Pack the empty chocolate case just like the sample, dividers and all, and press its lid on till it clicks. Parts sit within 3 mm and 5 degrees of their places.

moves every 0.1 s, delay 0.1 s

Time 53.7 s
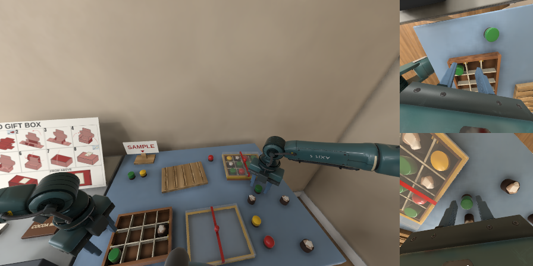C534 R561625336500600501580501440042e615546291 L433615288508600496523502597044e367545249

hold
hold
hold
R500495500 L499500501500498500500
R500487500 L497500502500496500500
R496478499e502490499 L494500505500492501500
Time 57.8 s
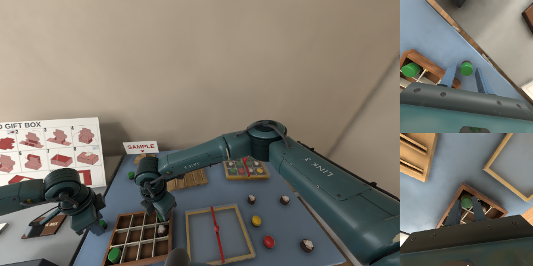C534 R467622309500600500581500441026e539549318 L416625301499600500438499578044e367547249

hold
hold
hold
hold
R500495500 L500495500
R500487500 L500487500
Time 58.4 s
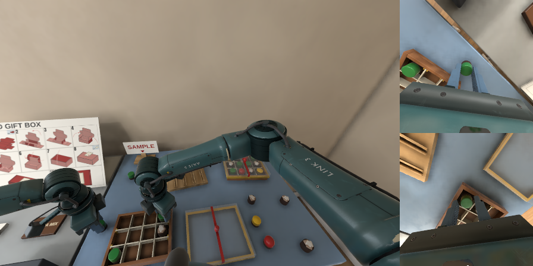C534 R467622309500600500581500441037e539550318 L416625301499600500438499578026e367547249

R509483502 L504478500500499500500
R524486505 L512472499500496500500
R539492508500500500507 L526473497500493500500
R550497510 L541481496500491500500
R555500511 L551490494500490500500e515496540
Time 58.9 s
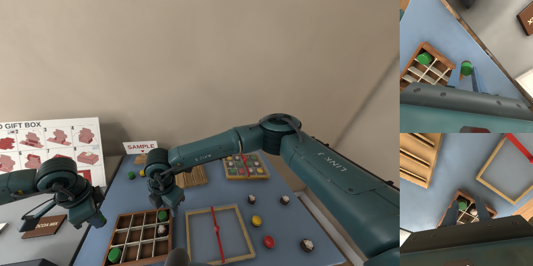C534 R476615310500600500581500441042e549545319 L422614301500600501434499575026e368544250

R556500511500501500500 L554496494500490500500e521497545
R557500511 L554500494500490500500e526499547
R556500511 L553501494500490499500
R556501511 L545502494500491499500
R556501511 L532505496500494499500
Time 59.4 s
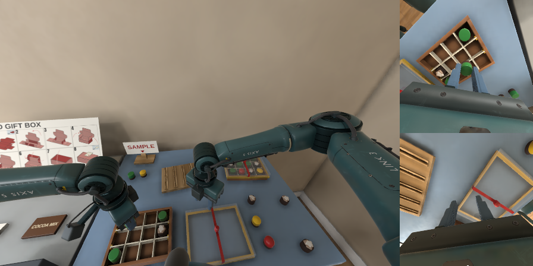C534 R505615316499600501580501440044e578543316 L449612298499600501422499562026e379544272

R556500512 L518505498500496500500
R556500512 L507502499
R556500511
R555501510e538495467
R546503509e529497472
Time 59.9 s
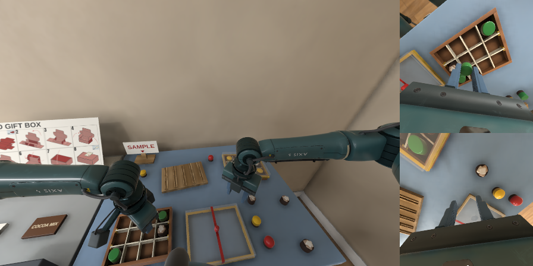C534 R535616322499600501580501440044e605543301 L458613296499600501418499557026e386546280

R533505507
R519505504 L500501500
R507502502499501500500
R501501500
hold
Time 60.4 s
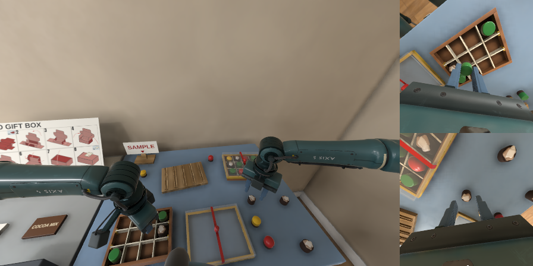C534 R550618325499600500580501440044e614543292 L458614296499600501418499557026e386546280

R500500500
R500504500 L500506500500501499500
R499511500 L500518499500502499500
R499516500 L500524498
R500515500 L500521499
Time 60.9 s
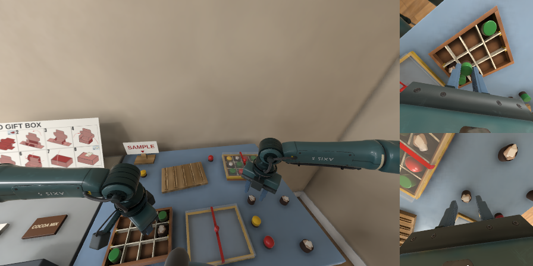C534 R550620325499600500580501440044e614543292 L458617296500600501418499558026e386548280

R500512500 L500514500500500500500
R500508500 L500508500
R500504500
L500501500
hold
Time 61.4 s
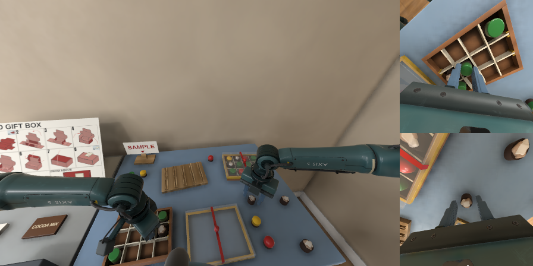C534 R550625325499600500580500440044e613546293 L458623296500600501419499558026e386551280

R500500500500499500478 L500501500500500500511
hold
hold
hold
hold
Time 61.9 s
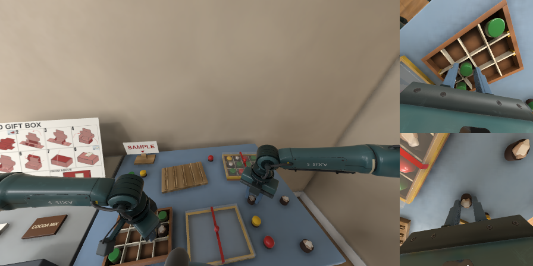C534 R550625325499600500580500440027e613546293 L458624296500600501419499558037e387552280

hold
R500499500 L500498500
R500491500 L500491500
R498482500 L500483500500501500500
R491474499 L499478503500506500500
R481471496500501499500 L497477507500512500507
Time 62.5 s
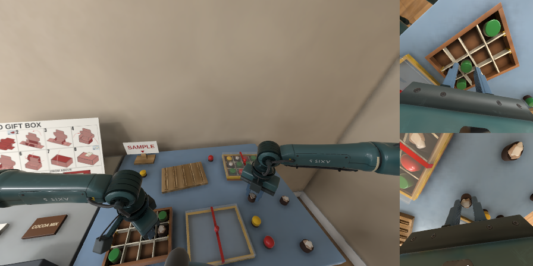C534 R549620325499600500580501440026e614544293 L458619296500600501420499559037e386550280

R465476494e479487521 L493479514500517500500e497483497
R452485491500500500500 L489482521500519500500
R445493489 L486487527500520500500
R443498488 L486492529500520500500
R443501488 L486496530500520500500
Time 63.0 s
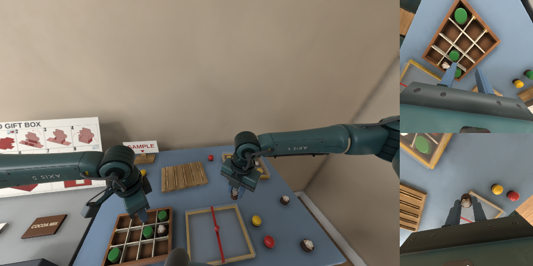C534 R528611321500600500580500440026e601539304 L453609306500600501442499582044e384542278

R443501489 L485498531500520500500
R443500489e447500522 L484500530500520500500
R443500489 L485501530500521500500
R444499489 L485501530500521500500
R444500489 L485501530500520500500
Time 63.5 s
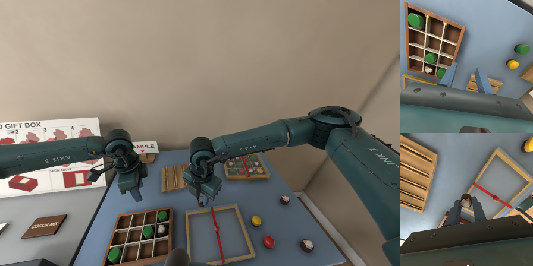C534 R501611315500600500580500440026e573540317 L446608320500600500472500596044e384542278

R444500489 L485500530501520500500
R443500489501500500500 L485500530501520500500
R443500489 L485500530500520500500
R443500489 L486501530500520500500
R444500489 L486502530501520500500
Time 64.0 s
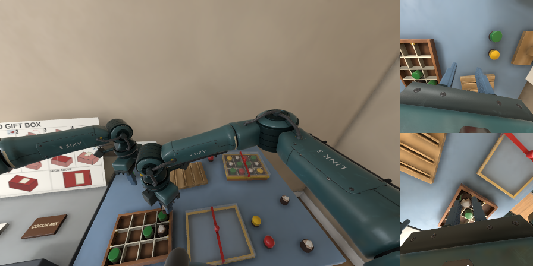C534 R468611309501600500580499440026e543543319 L437608337500600499511501599044e387543281

R448501490 L486503528501519500500
R460504492 L489504521500515500500
R474505496 L493504514500511500500
R488504499 L497503507
hold
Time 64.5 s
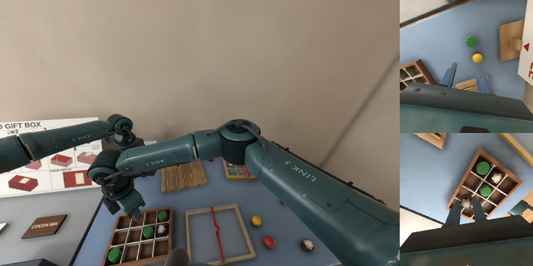C534 R447613305500600500580500440026e521546311 L432610348501600499538500593044e392545286

hold
hold
hold
R499511501
R499522501500499501500
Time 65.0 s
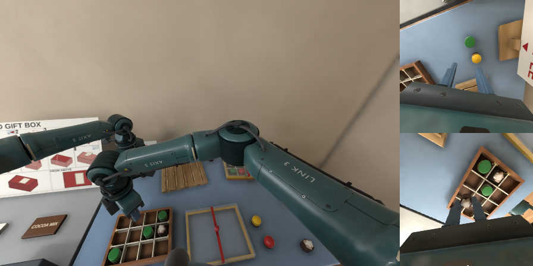C534 R447613305500600500580500440026e520546311 L432610349500600500538500593044e392545286

R499525500
R500519501
R500510500
R500504500500500500511
hold
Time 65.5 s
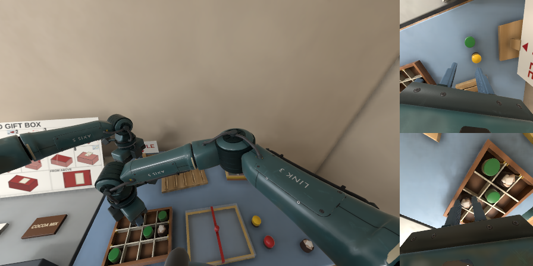C534 R447623305499600500580501440026e520551310 L432610349500600500538500593044e392545286

hold
hold
R500499500 L501499500
R500492500 L506497502501497499500
R502484500 L513494505501494498500
R514481499 L524495510501489496500e512496510
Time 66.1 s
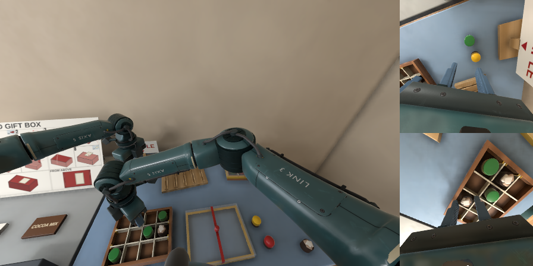C534 R447620305499600500580501441037e520551310 L433609349501600501535499594044e392545286

R527484497498500501507 L535498514501485495500
R541491495 L541500516502482494500
R549497495497500501500 L543500516502482493500
R553500494497500502500 L542500516503482493500
R554501494497500502500e553494509 L542500517502482493500
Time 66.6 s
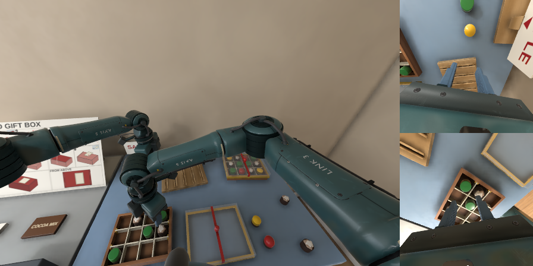C534 R465615303497600497580501441044e535546317 L452608357511599505507494600044e401545293

R555501493497500501500e554493505 L542500517502482493500
R554500493497500501500e556496501 L542499517502482493500
R554500494497500501500 L541500517503482493500
R554500494497500501500 L542500517503482493500
R553500494497500501500 L541500517503482493500
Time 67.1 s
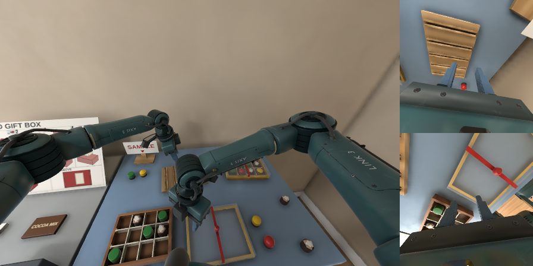C534 R493615300494600493580501441044e565544319 L474608366520597514473492596044e415547299

R554501493497500501500 L542500517502482493500
R554501494497500501500 L541502517502481493500
R553500494497500501500 L541503517502481493500
R553500494497500501500 L541504517503482493500
R553500494497500501500 L540505517503482494500
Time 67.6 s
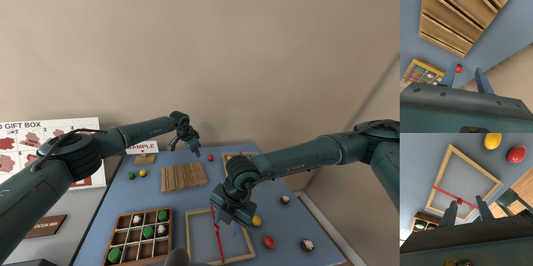C534 R518615297491599489580501440044e596544308 L494609374525594524445494583044e432550303

R554500494497500501500e552496451 L539510516502482494500
R553500494498500501500 L535513515502483494500
R553500494498500502500 L524515511502487495500
R554500493497500501500 L512514506502491497500
R553499494497500501500 L503509503
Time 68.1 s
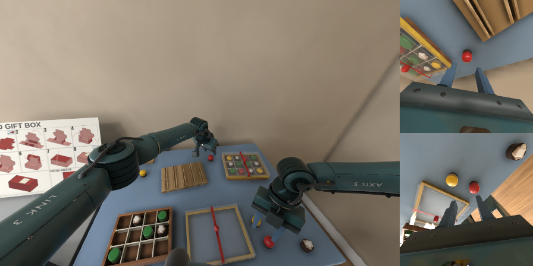C534 R549615293487598485580501440044e622544280 L513615382527590535421499562044e453555302

R553500495497500501500
R553501495497500501500
R550502494498500501500
R538504495498500501500
R525505497
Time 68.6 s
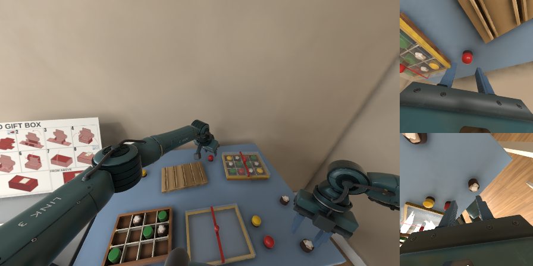C534 R576615290484597481580501440044e632545248 L513616382526589537420499560044e455556302

R512504500
hold
hold
R500500500
L501501500
L501509500
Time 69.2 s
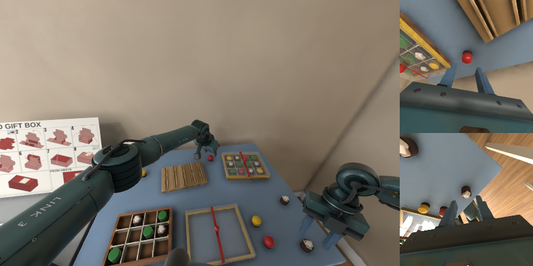C534 R580617289484597480580501440044e633545243 L513616382526589537420499560044e455556302

L501517499500500499500
L500518499
L500512499
L500506500
hold
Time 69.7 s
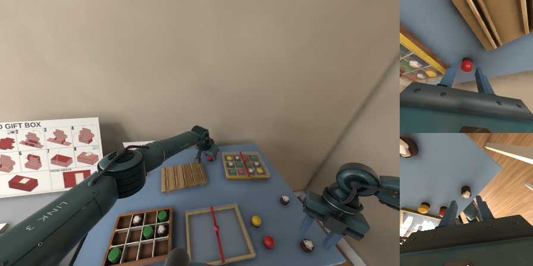C534 R580617289484597480580501440044e633545243 L513623382527589537420499560044e457559301

hold
L501499500500500500478
hold
L500500500
hold
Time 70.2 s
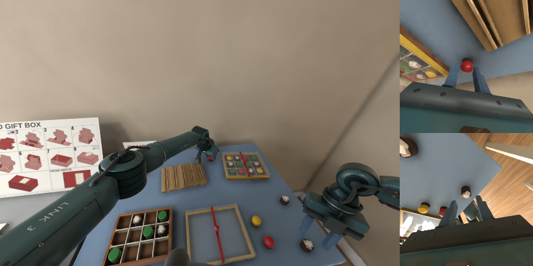C534 R580617289484597480580501440044e633545243 L513623382527589537420499560032e457560300

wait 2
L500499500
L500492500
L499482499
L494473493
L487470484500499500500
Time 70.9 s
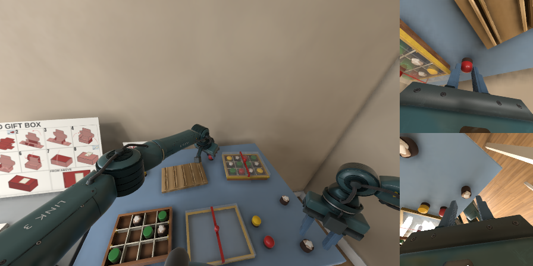C534 R580617289484597480580501440044e633545243 L513620382527589537420499560026e455558301

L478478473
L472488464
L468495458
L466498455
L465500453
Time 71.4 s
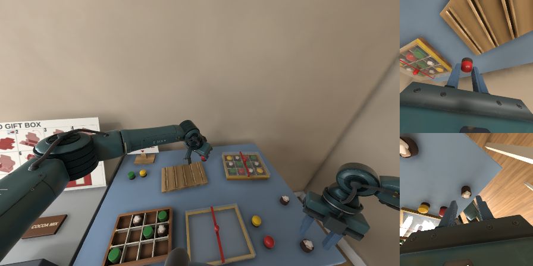C534 R580617289484597480580501440044e633545243 L502610367526589538419499559027e428548302

L464500453499499500500e450488483
L464500453
L465500453
L465501453
L464501453
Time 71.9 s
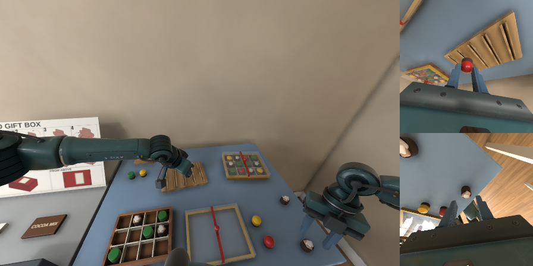C534 R580616289484597480580501440044e633545243 L485610345526589538419499558026e402543293

L464500453500499500500
L464500453e464498465
L465501454499499501500e464498462
L466501455e467499459
L472504463
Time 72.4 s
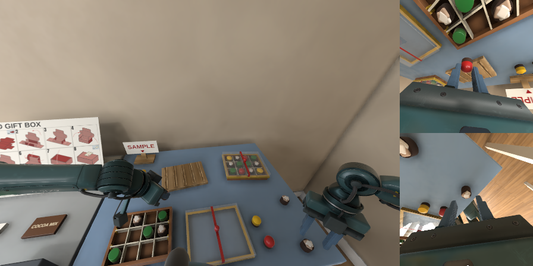C534 R580616289484597480580501440044e633545243 L465610319526589538418499557026e382542275

L480506475
L490506487
L496503495
hold
hold
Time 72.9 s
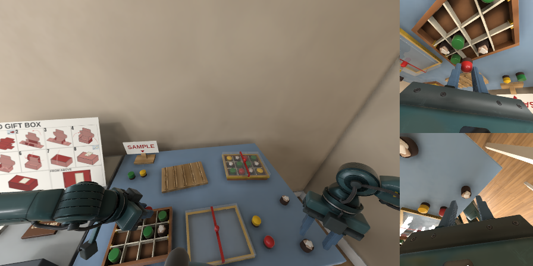C534 R580617289484597480580501440044e633545243 L456612307525589538418499557026e373544263

R500508499 L500513499
R500515499 L500524498500501500500
R500517499 L500526499
R500514499 L500519500
R500510499 L500511499
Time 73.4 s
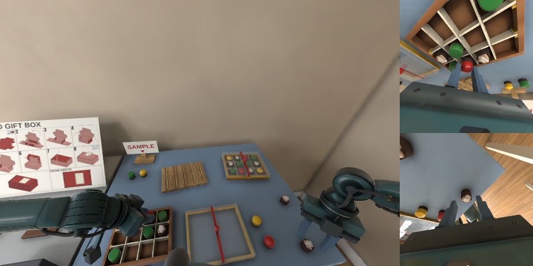C534 R580621289484597479580500440044e633545244 L456619306526589537418499558026e374548264

R500506500 L500505500
L500502500
hold
R500500500500500500478 L500502500500500500511
hold
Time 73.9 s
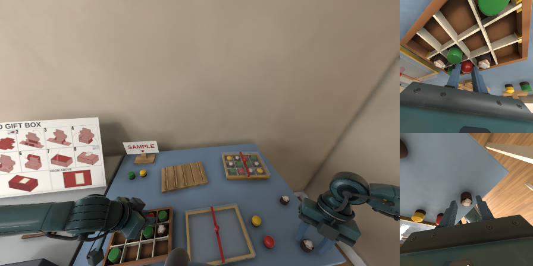C534 R580624289484597480580501440044e633545246 L456622306526589538419499558026e374550264

hold
hold
hold
hold
R500499500500500500495 L500499500
R500491500 L500492500e500492501
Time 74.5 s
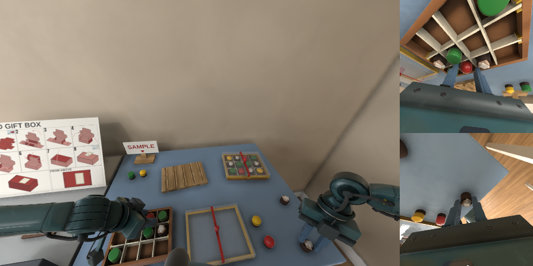C534 R580624289484597480580501440026e633545246 L456622306526589538419499558037e374550264

R498482501e499503493 L500484500500501500500
R491474501 L500480501499506502500
R480470501 L498480503499511504507
R465476501 L495482508498515506500
R451485501 L492483513498516506500
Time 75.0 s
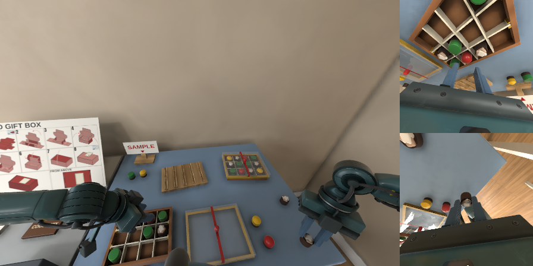C534 R576615289484597480580501440026e633546245 L456615307526590535424497564037e374544264

R443494502 L491487518498517506500
R442498501 L490491520498518506500
R442500501e475495569 L488494521498518507500
R442500501500501501500 L488496522498518507500
R441500502 L487499522498518507500
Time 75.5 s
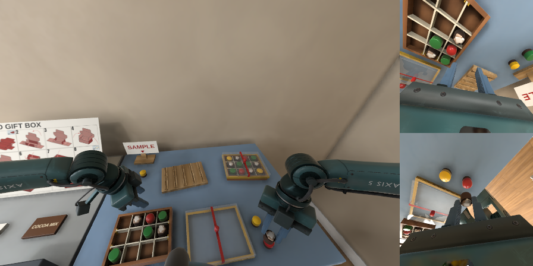C534 R545611290485597479580500441026e625544275 L450609317524594522450493586044e375537266

R441501502e451497561 L487500522498518506500e504498507
R441501503e446496555 L488500522499518506500e509496512
R442500502 L488500522499518507500
R441500502 L487500523498518507500
R441501502 L487502522498518507500
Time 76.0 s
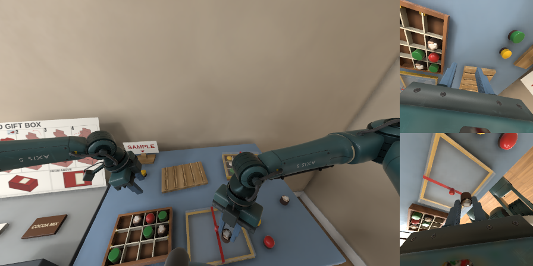C534 R515610291485597479580500440026e599542306 L444608328518598512482492598044e380534272

R441500503e438502526 L487501522498518507500
R441500503e439502520 L487501522499518507500
R440500503e439502515 L487501523499518506500
R441501502 L486502523498518506500
R441500503 L487501523498517507500
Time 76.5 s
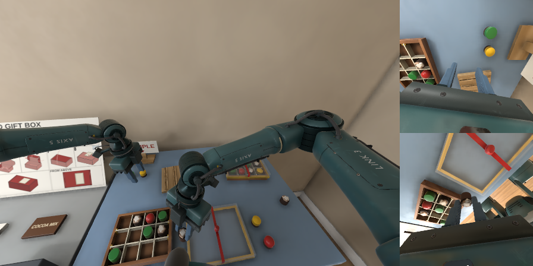C534 R484610291485596479580500440026e567543318 L437608340509600504515495599044e386535280

R442500503 L488503521499516507500
R441500503501500500500 L491504516499513505500
R440500502 L493505510499509503500
R441501502 L496503504500504502500
R445502503
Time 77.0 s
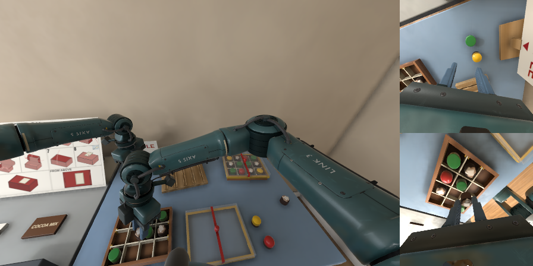C534 R454610292485597479580499440026e537546317 L432610348501600500537500593044e393536286

R458504503
R473505503 L500500500500500500500
R487505503
hold
hold
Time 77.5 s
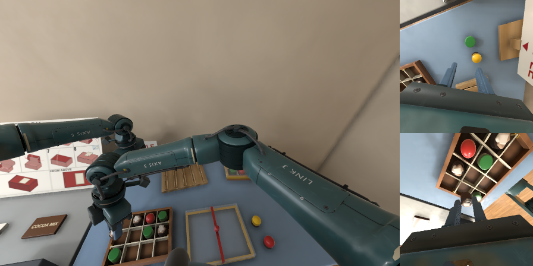C534 R438612293485597479580500440026e520549311 L432610348500600500537500593044e394536287

hold
R499511501501500501500
R499522502501499502500
R499525502
R500519501
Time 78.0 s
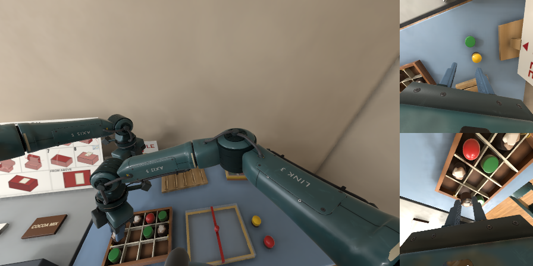C534 R438617293483597480580501440026e520551311 L432610348500600500537500593044e394536287

R499510500
R500505500500500500511
hold
hold
hold
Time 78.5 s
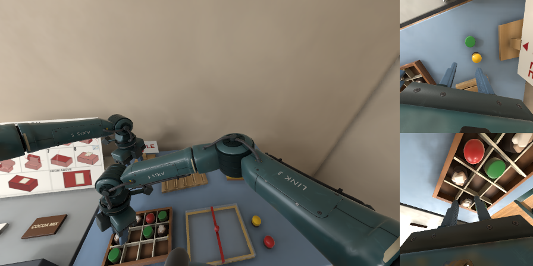C534 R438622294483596480580502441037e520554310 L432610348500600500537500593044e394536287

R500498500
R500491500
R501482501
R509474504501500499500
R519470507501500498507
R534476513502500498500
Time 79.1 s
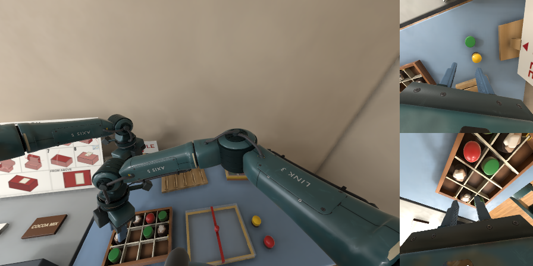C534 R439615294483597480580502441037e521551311 L432610348500600500537500593044e394536287

R546485518502500498500
R553493520502500498500
R554498520502500498500
R555501520502500498500
R556501520502500497500e550491504 L501499500e500501500
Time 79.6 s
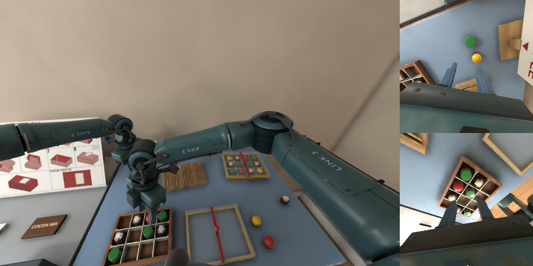C534 R462608303486598484580502441044e543544318 L432610348500600500537500593044e393536287

R555501520502500497500e550491500 L507496497e500496499
R555501521502500497500e550493497 L515494493500499499500e502492500
R555501520502500498500e551495493 L529495486499498497500
R555500521502500498500 L542498480499497496500
R554500520502500497500 L549499477499497496500
